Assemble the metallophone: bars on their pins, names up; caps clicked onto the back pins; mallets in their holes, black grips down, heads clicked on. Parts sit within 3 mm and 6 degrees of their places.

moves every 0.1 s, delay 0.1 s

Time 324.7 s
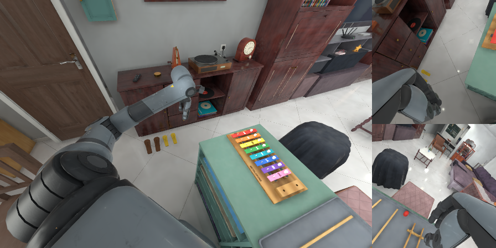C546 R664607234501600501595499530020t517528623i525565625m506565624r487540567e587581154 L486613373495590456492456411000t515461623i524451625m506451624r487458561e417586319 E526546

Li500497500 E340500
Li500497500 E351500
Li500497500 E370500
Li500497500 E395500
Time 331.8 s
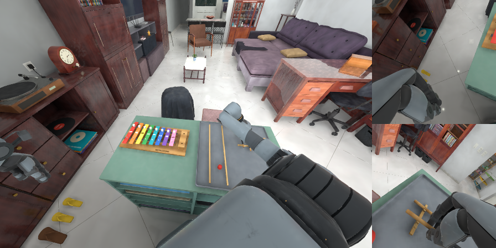C546 R590658385500600500599500485003t517537623i524556625m506557624r487541557e584603300 L371613296535590473572456447000t515461623i524451625m506451624r487458561e381586209 E468546

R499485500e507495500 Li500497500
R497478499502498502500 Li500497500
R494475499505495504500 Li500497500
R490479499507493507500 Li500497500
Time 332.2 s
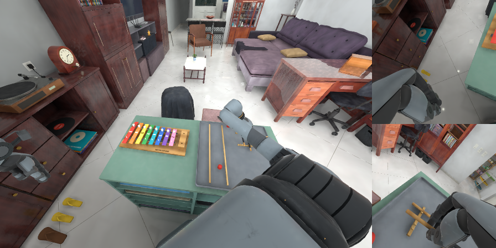C546 R589651385499600501599502486003t517537623i524556625m506557624r486543556e587601299 L371612296535590473572456447000t515461623i524451625m506451624r487458561e381586209 E468546

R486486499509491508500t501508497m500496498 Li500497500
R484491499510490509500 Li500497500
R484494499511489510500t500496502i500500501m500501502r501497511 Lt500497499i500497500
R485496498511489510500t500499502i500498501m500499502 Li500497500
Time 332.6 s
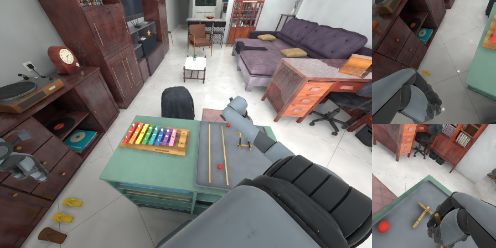C546 R582644385484598515599515503000t517542622i524553624m506552622r486543557e592602289 L371612296535590473572456447000t515461623i524451625m506451624r487458561e381586209 E468546

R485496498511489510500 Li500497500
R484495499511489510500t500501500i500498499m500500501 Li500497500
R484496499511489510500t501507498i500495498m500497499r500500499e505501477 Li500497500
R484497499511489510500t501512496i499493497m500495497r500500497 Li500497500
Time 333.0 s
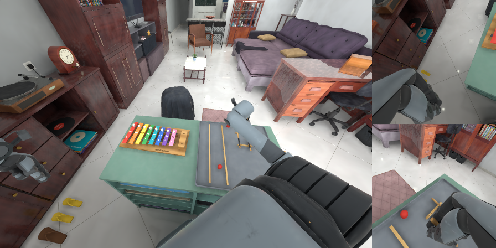C546 R574642385467590527593527523000t517540624i524552625m506552625r487540567e594603278 L371612296535590473572456447000t515461623i524451625m506451624r487458561e381586209 E468546

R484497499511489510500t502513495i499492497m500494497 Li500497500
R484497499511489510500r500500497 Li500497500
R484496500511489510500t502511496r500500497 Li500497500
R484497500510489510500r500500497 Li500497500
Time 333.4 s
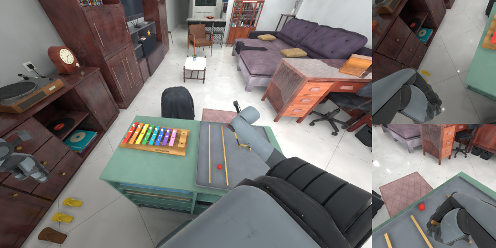C546 R567641385451581533584534541000t516543623i524552625m506550624r487540564e595605271 L371613296535590473572456447000t515461623i524451625m506451624r487458561e381586209 E468546

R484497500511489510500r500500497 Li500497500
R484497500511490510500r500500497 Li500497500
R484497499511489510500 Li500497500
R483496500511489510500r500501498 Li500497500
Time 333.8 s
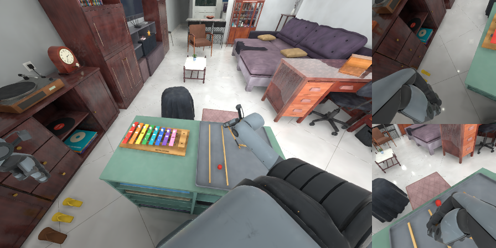C546 R560639385435567535571537560000t516542623i524552625m506550624r487540560e594606264 L371613296535590473572456447000t515461623i524451625m506451624r487458561e381586209 E468546

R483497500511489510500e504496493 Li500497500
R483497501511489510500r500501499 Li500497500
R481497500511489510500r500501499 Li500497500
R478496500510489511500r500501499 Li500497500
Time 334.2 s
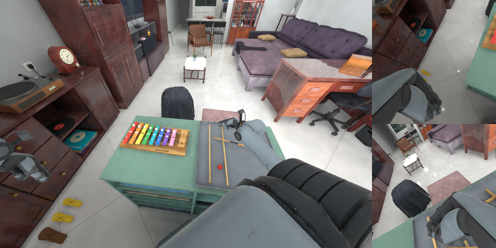C546 R550636385418548532551534579000t516542623i524552625m506550624r487541558e595605260 L371613296535590473572456447000t515461623i524451625m506451624r487458561e381586209 E468546

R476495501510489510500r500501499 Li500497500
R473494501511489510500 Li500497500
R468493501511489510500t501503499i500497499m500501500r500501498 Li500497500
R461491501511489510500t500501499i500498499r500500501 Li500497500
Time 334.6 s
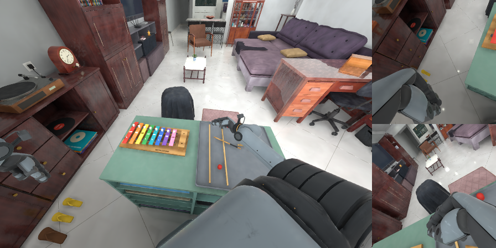C546 R540634385409532525534527590000t516542623i524552625m506550623r486543557e599601264 L371613296535590473572456447000t515461623i524451625m506451624r487458561e381586209 E468546

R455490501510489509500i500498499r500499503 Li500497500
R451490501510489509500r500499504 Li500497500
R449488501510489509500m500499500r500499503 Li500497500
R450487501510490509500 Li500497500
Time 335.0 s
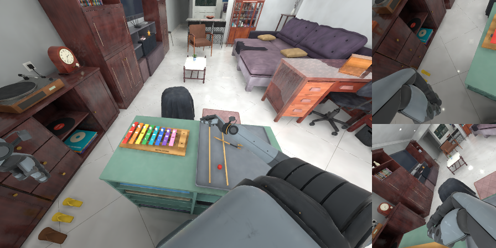C546 R518629386402514512514514598000t516541623i524552625m506551624r487542559e593605274 L371613296535590473572456447000t515461623i524451625m506451624r487458561e381586209 E468546

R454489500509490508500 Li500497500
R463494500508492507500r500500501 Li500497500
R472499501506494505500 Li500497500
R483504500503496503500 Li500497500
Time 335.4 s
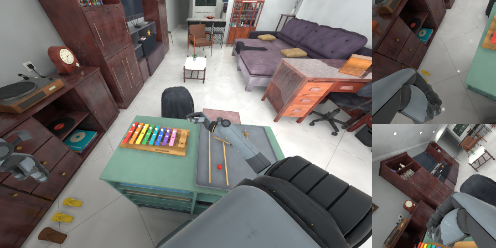C546 R500625386400502500500502600000t516541623i524552625m506550624r487541561e578617278 L371613296535590473572456447000t515461623i524451625m506451624r487458561e381586209 E468546

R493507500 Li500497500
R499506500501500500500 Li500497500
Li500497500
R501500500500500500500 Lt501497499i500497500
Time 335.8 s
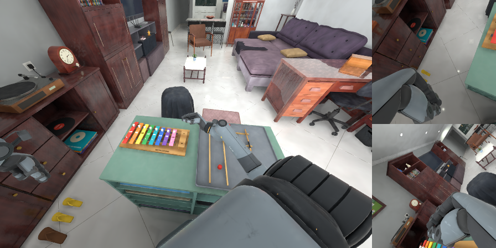C546 R497627386400500497497500600000t516541623i524552625m506550624r487541561e575618278 L371613296535590473572456447000t515461623i524451625m506451624r487458561e381586209 E468546

Li500497500
Li500497500
Li500497500
R503500496499500498500t501501500i500499500m500501500r500500501 Li500497500
R508501492498501495500t501496501i500505501m500507501r500499503 Li500497500
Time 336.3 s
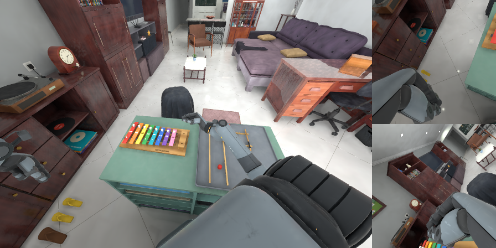C546 R497627386400500497497500600000t516541623i524552625m506551624r487541561e575618278 L371613296535590473572456447000t515461623i524451625m506451624r487458561e381586209 E468546

R515503486498503491500t500490501i501511500m500513501r500499505 Li500497500
R521504480497504488500t500489500i501513500m500512500 Li500497500
R523504478496505486500t500492500i501508500m500508500r500500503e551460492 Li500497500
R521504478496504487500e540465489 Li500497500
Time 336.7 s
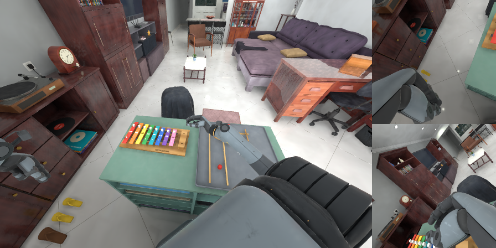C546 R506629378402518503504505600017t517530623i525564625m506564624r487540566e593606273 L371613296535590473572456447000t515461623i524451625m506451624r487458561e381586209 E468546

R518503478497503488500e514489474 Li500497500
R520503478496504487500e497506460 Li500497500
R527504472495506483500 Li500497500
R534506466494507478500 Li500497500
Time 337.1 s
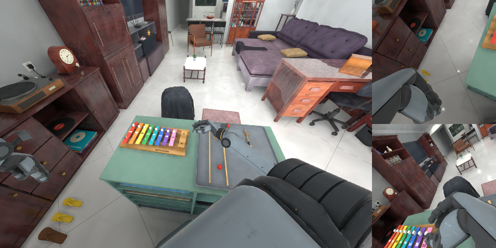C546 R514631369407535506510509599019t517529624i525565625m506565625r487541567e596604263 L371613296535590473572456447000t515461623i524451625m506451624r487458561e381586209 E468546

R539507466493508475500 Li500497500
R541508473493508473500 Li500497500
R541510487492509470500 Li500497500
R539512502491509469500 Li500497500
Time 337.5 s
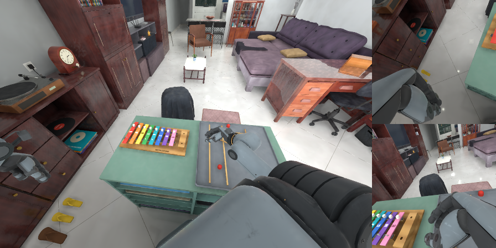C546 R533636356433573511530513595019t517529624i525565625m506565625r487541567e593603243 L371613296535590473572456447000t515461623i524451625m506451624r487458561e381586210 E468546

R537513518490509469500 Li500497500
R535513530491509469500 Li500497500
R533512534491509469500 Li500497500
R530511532492508472500e503499557 Li500497500
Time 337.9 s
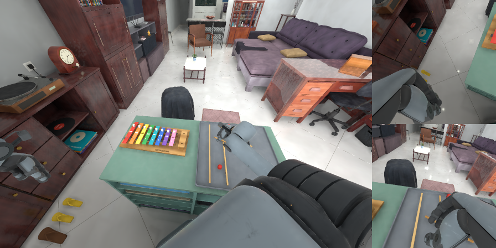C546 R549642364467594508546509588020t517529624i525565625m506565625r487541567e595604254 L371613296535590473572456447000t515461623i524451625m506451624r487458561e381586209 E468546

R524511526493506477500 Li500497500
R518512519495505482500 Li500497500
R510512511498503489500 Li500497500
R504510504 Li500497500
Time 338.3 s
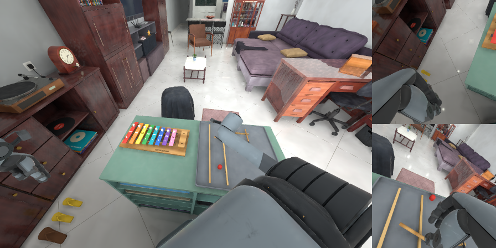C546 R559647374498600500556501583020t517529624i525565625m506565625r487541567e595604274 L371612296535590473572456447000t515461623i524451625m506451624r487458561e381586209 E468546

R501506501 Li500497500
Li500497500
Li500497500
R500500500499500500500 Li500497500
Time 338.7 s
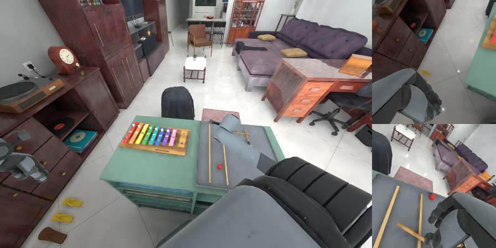C546 R560649375500600501556500583020t517529624i525565625m506565625r487541567e594604276 L371612296535590473572456447000t515461623i524451625m506451624r487458561e381586209 E468546

Li500497500
Li500497500
R499501500 Li500497500
R497504501501499501500 Li500497500
R494509503501497502500 Li500497500
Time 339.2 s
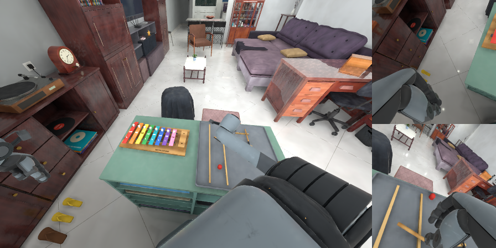C546 R560649374500600500556500583020t517529624i525565625m506565625r487541567e594605276 L371612296535590473572456447000t515461623i524451625m506451624r487458561e381586209 E468546

R491514505502496502500 Li500497500
R489518506502496503500 Li500497500
R489519505502496503500 Li500497500
R490519504502496503500e497502500 Li500497500
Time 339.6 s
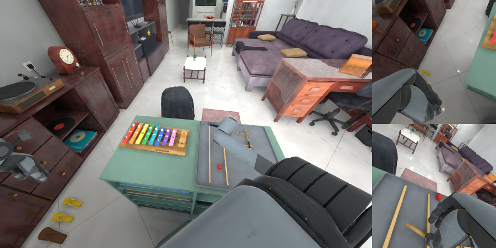C546 R556656377496600502551500586020t517529624i525565625m506565625r487541567e592607276 L371612296535590473572456447000t515461623i524451625m506451624r487458561e381586209 E468546

R494517503 Li500497500
R498514501 Li500497500
R500511500 Li500497500
R500508500 Li500497500
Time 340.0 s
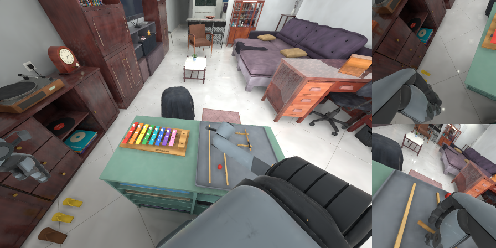C546 R553663378494600503549500587020t517529624i525565625m506565625r487541567e590608276 L371613296535590473572456447000t515461623i524451625m506451624r487458561e381586209 E468546

R500506499 Li500497500
R500504499 Li500497500
Li500497500
Li500497500
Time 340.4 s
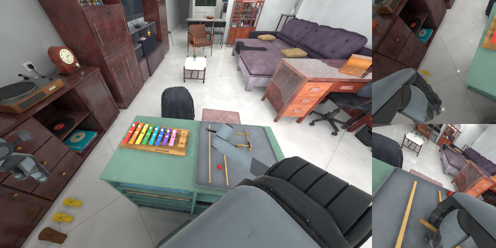C546 R553665378494600504549500587019t517529624i525565625m506565624r487541567e590608276 L371613296535590473572456447000t515461623i524451625m506451624r487458561e381586209 E468546

Li500497500
Li500497500
R500502499t500503500i500495500m500498501 Lt500497499i500497500
R500499499t500505500i499494500m500496501 Li500497500
R500497499t500505500i499493499 Li500497500
R500497500t500504500i499493499m500494499 Li500497500
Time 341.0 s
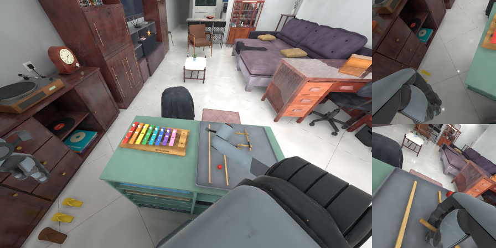C546 R553664378494600504549500587013t517532624i525560625m506563625r487541567e590608276 L371613296535590473572456447000t515461623i524451625m506451624r487458561e381586209 E468546

Rt500504500i499494500m500494500 Li500497500
Rt500504500i500495500m500495500 Li500497500
Rt500499500i500501500m500495500 Li500497500
Rt501503499i500497499m500499499 Li500497500
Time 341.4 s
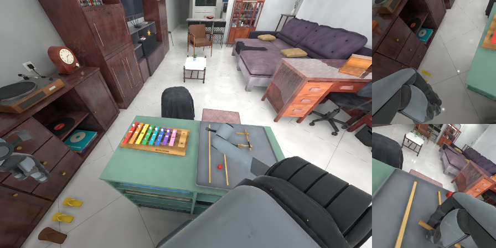C546 R553664378494600503549500587005t516534624i524555625m506557625r487541567e590608276 L371613296535590473572456447000t515461623i524451625m506451624r487458561e381586209 E468546

Rt501508497i500495498m500498498r500500498 Li500497500
Rt501512497i499493498m500497498r500500497 Li500497500
Rr500500497 Li500497500
Rr500500497 Li500497500
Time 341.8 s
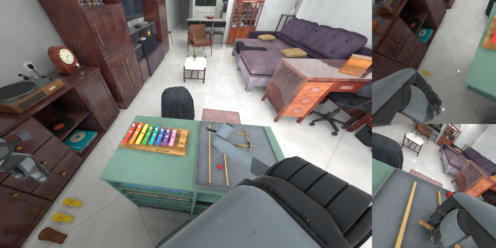C546 R553664378494600503549500587003t517536623i524554625m506556624r487541565e590608276 L371613296535590473572456447000t515461623i524451625m506451624r487458561e381586209 E468546

R500499500t501509497r500500497 Li500497500
R500496500r500500497 Li500497500
R500492500 Li500497500
R500489500r500500497 Li500497500
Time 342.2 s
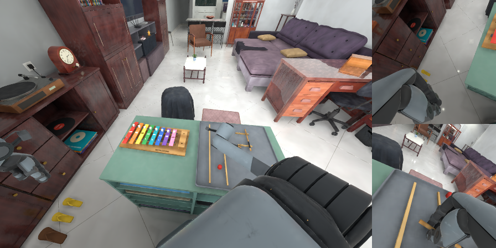C546 R553662378494600503549500587003t516536623i524554625m506556624r487541561e591608276 L371613296535590473572456447000t515461623i524451625m506451624r487458561e381586209 E468546

R500488500 Li500497500
R500490500 Li500497500
R500492500r500501498 Li500497500
R500495500 Lt501497499i500497500
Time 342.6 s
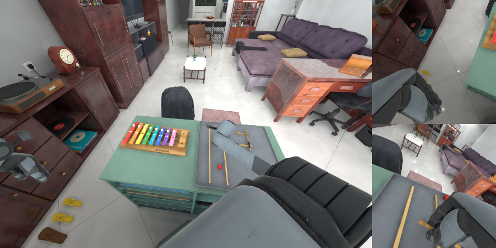C546 R553658378494600504549500587003t516536623i524554625m506556624r487541558e591607276 L371613296535590473572456447000t515461623i524451625m506451624r487458561e381586209 E468546

Li500497500
Rr500501499 Li500497500
Li500497500
R500498500 Li500497500
R500492500 Li500497500
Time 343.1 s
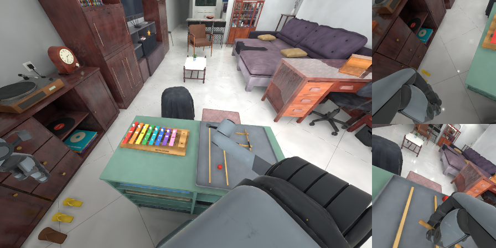C546 R553657378494600503549500587003t516536623i524554625m506556624r486542556e591607276 L371613296535590473572456447000t515461623i524451625m506451624r487458561e381586209 E468546

R500485500500499501500e506495501 Li500497500
R497476500501499504500e507493501 Li500497500
R492470501501499507500 Li500497500
R487471502502497511500 Li500497500
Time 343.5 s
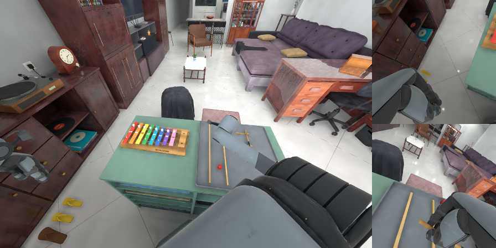C546 R551647378488599505548502588003t516536623i524554625m506556624r486542556e594605276 L371613296535590473572456447000t515461623i524451625m506451624r487458561e381586209 E468546

R482475502503496515500 Li500497500
R480481502504496517500 Li500497500
R479485503504495518500 Li500497500
R479487503504495518500 Li500497500
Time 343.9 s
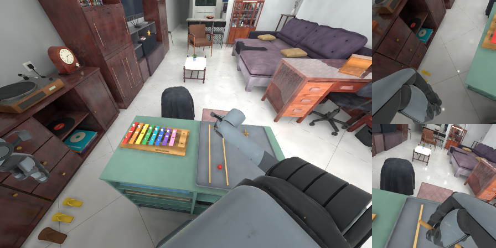C546 R542638380464593508540507591003t516536623i524554625m506556624r486542556e593606273 L371613296535590473572456447000t515461623i524451625m506451624r487458561e381586209 E468546

R479487503504496518500 Li500497500
R479487503504496519500 Li500497500
R479488503504495519500 Li500497500
R478488502503495518500 Li500497500
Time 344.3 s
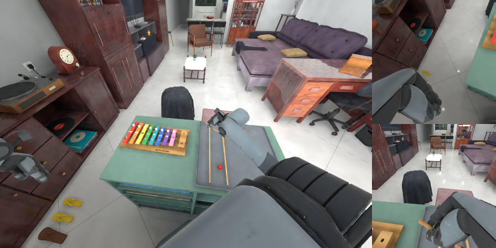C546 R533633381442581510532511594003t516536623i524554625m506556624r486542556e591608271 L371613296535590473572456447000t515461623i524451625m506451624r487458561e381586209 E468546

R478488503503495518500 Li500497500
R478488503504495518500e496504499 Li500497500
R479488503504496518500e496504499 Li500497500
R478488503504496518500e494505501 Li500497500
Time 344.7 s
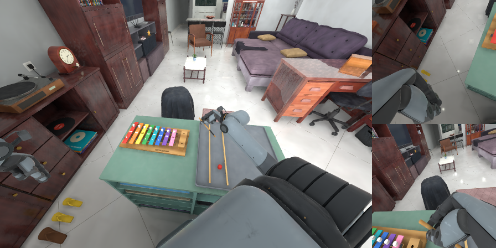C546 R521626382420559508520513597003t516536623i524554625m506556624r486542556e588611270 L371613296535590473572456447000t515461623i524451625m506451624r487458561e381586209 E468546

R477488503504496518500 Li500497500
R477489503504495518500 Li500497500
R478489504504495518500 Li500497500
R478489504504495519500 Li500497500
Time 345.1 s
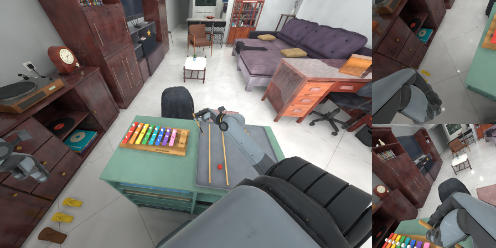C546 R511620384406535505509511599003t516536623i524554625m506556624r486542556e585613272 L371612296535590473572456447000t515461623i524451625m506451624r487458561e381586209 E468546

R477489503503495518500 Li500497500
R477490502503496517500 Li500497500
R479492502503496516500 Li500497500
R483499502503496514500 Li500497500
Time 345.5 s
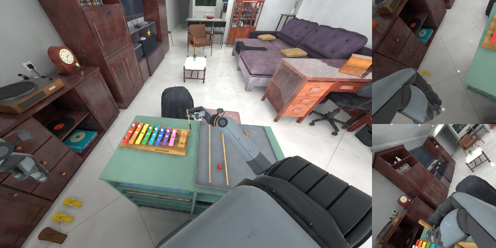C546 R501615385400509499500507600003t516536623i524554625m506556624r486542556e580616276 L371612296535590473572456447000t515461623i524451625m506451624r487458561e381586209 E468546

R487506502502497510500 Li500497500
R492510501501499506500 Li500497500
R497510500 Li500497500
R500507499 Li500497500
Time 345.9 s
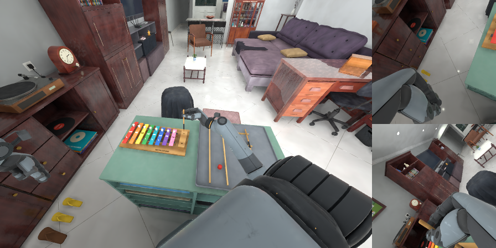C546 R497618385400499497497505600003t516536623i524554625m506556624r486542556e574619276 L371612296535590473572456447000t515461623i524451625m506451624r487458561e381586209 E468546

Li500497500
Li500497500
Li500497500
R500501500 Li500497500
R500504500 Li500497500
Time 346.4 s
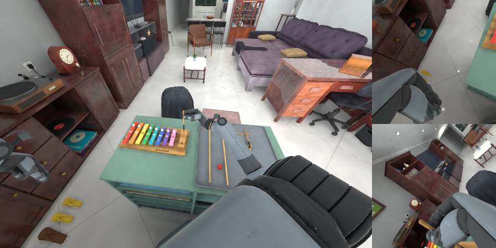C546 R497619385400499497497505600003t516536623i524554625m506556624r486542556e573619276 L371612296535590473572456447000t515461623i524451625m506451624r487458561e381586209 E468546

R500508501 Li500497500
R501509501499500499500 Li500497500
R501508501t502509497i499493497 Li500497500
R500506500 Li500497500
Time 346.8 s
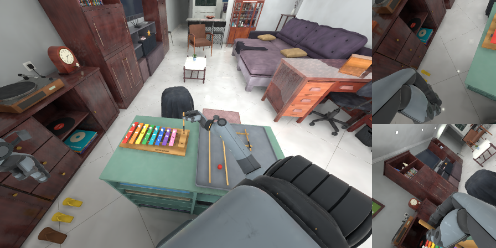C546 R497622386400500497497506600003t516536623i524554625m506556624r486542556e572620276 L371612296535590473572456447000t515461623i524451625m506451624r487458561e381586209 E468546

R500504500 Li500497500
R500503500 Li500497500
R500503500 Li500497500
R500503500 Li500497500
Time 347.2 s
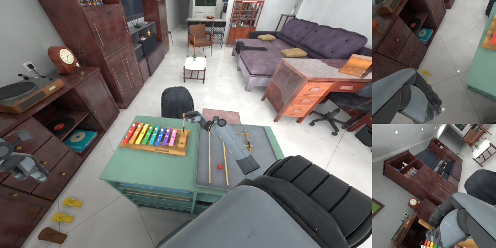C546 R497624386400500497497506600003t517536623i524554625m506556624r486542556e572620276 L371612296535590473572456447000t515461623i524451625m506451624r487458561e381586210 E468546

Li500497500
Li500497500
Li500497500
Ri500497499 Li500497500
R500497500t500505499 Li500497500
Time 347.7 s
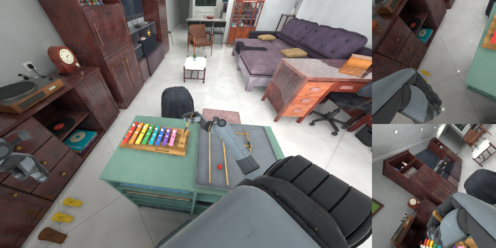C546 R497624386400500497497506600000t517540622i524551624m506553623r486542556e572620276 L371612296535590473572456447000t515461623i524451625m506451624r487458561e381586209 E468546

R500495500t499498502i500500501m500500502r500498510 Li500497500
R500497500500500499500t500500502m500498502 Li500497500
R499499500499500498500t500502501m500498501 Li500497500
R499500499499500498500t500503499i500498499m500498499 Li500497500
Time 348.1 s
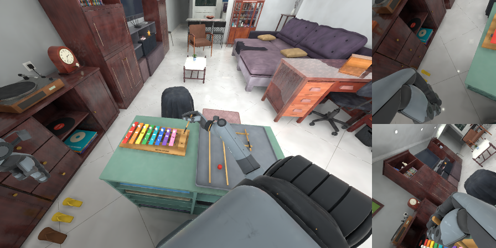C546 R497623386400500497497506600000t517539624i524552625m506553625r487540564e572620276 L371612296535590473572456447000t515461623i524451625m506451624r487458561e381586209 E468546

R500501499t501507497i500496498m500497498r500500499 Li500497500
Rt501509497i500494498m500496498r500500497 Li500497500
Rt501509497m500496498 Li500497500
Rr500500498 Li500497500
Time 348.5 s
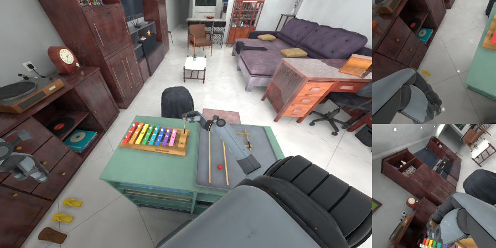C546 R497624386400502497498507600000t517541623i524552625m506550624r487540565e573619276 L371612296535590473572456447000t515461623i524451625m506451624r487458561e381586209 E468546

R499502500t501503499i500500499m500502500r500500499 Li500497500
R498503500t500493500i501511501m500511501r500500502 Li500497500
R497504499t500486500i501510499m500516501r500500504 Li500497500
R497503499t500486501i501512500m500514501 Li500497500
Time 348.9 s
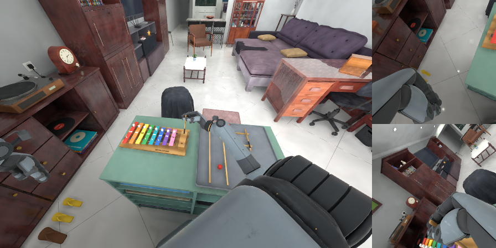C546 R497624386400502497498507600000t517540623i524555625m506553624r487540563e573619276 L371612296535590473572456447000t515461623i524451625m506451624r487458561e381586209 E468546

R497503500i501508500 Li500497500
R497503500 Li500497500
R497503500 Li500497500
R498503500 Li500497500
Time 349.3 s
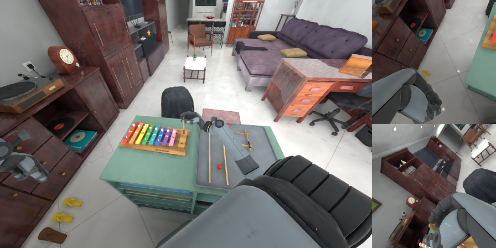C546 R495626385400502497497507600023t517527624i525567625m506567625r487540567e572620276 L371612296535590473572456447000t515461623i524451625m506451624r487458561e381586209 E468546

Li500497500
Li500497500
Li500497500
Li500497500
R501500500t500502500i500498500m500498500 Li500497500
R506500500 Li500497500
